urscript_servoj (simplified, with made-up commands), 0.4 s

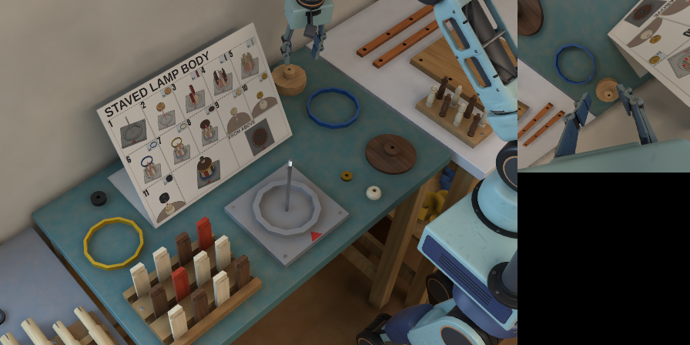R joints -8 43 -12 82 6 48 20, 645 -10 966, 14 -6 -99, 40 92 0, 60. Torso joints 394. Base. Camera -230 828 2028, 48 -39 -78, -62 -78 1
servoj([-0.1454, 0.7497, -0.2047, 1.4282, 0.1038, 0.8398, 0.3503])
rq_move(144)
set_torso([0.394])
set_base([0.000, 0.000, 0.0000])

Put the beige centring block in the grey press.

servoj([-0.1180, 0.9895, -0.2292, 1.2012, 0.1300, 0.7850, 0.4392])
rq_move(162)
